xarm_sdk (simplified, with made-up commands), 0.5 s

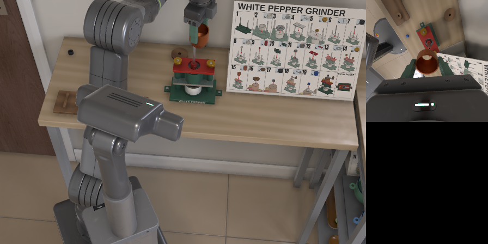R 377 -424 289, -1 0 -100, 64 -77 0, 57. Base. Camera -630 86 1372, 54 -25 -80, -41 -91 1
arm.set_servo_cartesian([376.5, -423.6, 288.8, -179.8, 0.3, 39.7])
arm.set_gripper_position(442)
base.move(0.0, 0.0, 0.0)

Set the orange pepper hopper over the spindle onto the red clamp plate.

arm.set_servo_cartesian([398.3, -421.0, 283.7, -180.0, 0.3, 45.9])
arm.set_gripper_position(365)
